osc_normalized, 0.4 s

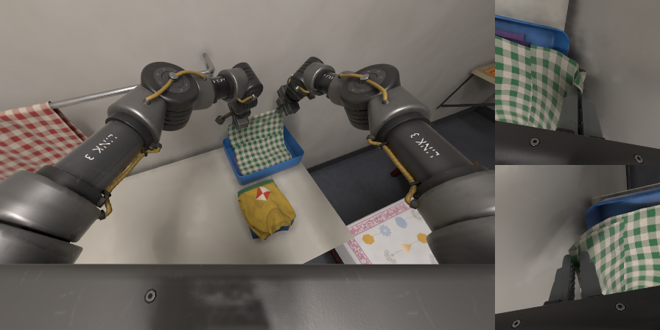R 802 -148 205, 45 19 -87, -81 -33 -48, 9. L 719 53 206, 45 18 -87, 81 33 49, 3. Base. Head 0 56. Camera 122 0 758, 56 0 -83, 0 -100 0

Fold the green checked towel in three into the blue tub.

[0.045, 0.022, 0.067, 0.017, -0.038, 0.001, 0.91, 0.049, 0.019, 0.069, 0.018, -0.040, 0.009, 0.91, 0.000, 0.000, 0.000, 0.000, 0.000]
